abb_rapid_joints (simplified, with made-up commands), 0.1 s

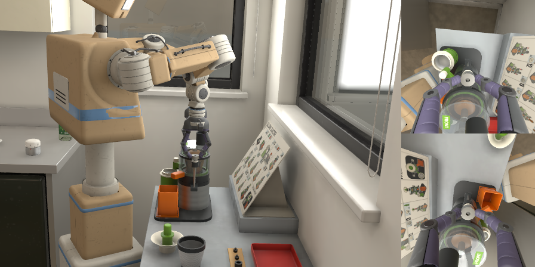R joints 103 -2 -117 95 -61 10 28, 350 -63 1016, 0 0 -100, -93 37 0, 24, tips 0 -20 146, 0 20 146. L joints 97 1 -116 68 -68 16 -42, 445 110 1015, 0 0 -100, 93 -37 0, 24, tips 0 20 146, 0 -20 147. Torso joints 647. Base. Camera -460 -1454 1525, 49 83 -26, 86 -50 4
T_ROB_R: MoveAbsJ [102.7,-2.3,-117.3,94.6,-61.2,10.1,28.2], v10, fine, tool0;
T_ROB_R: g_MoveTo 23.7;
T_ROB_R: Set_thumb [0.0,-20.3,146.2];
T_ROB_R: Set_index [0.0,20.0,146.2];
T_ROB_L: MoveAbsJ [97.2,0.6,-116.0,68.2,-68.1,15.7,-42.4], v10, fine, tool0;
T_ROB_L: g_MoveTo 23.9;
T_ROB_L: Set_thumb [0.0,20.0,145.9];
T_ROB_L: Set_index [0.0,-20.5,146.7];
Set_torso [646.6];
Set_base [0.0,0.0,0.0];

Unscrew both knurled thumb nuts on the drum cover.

T_ROB_R: MoveAbsJ [106.4,-4.4,-122.8,95.8,-54.6,12.8,0.6], v300, fine, tool0;
T_ROB_R: g_MoveTo 9.3;
T_ROB_R: Set_thumb [0.0,-18.3,145.2];
T_ROB_R: Set_index [0.0,18.0,145.2];
T_ROB_L: MoveAbsJ [94.8,1.0,-111.3,66.1,-72.2,12.6,-14.8], v200, fine, tool0;
T_ROB_L: g_MoveTo 9.2;
T_ROB_L: Set_thumb [0.0,18.0,144.9];
T_ROB_L: Set_index [0.0,-17.5,145.7];
Set_torso [647.9];
Set_base [0.1,0.0,0.0];
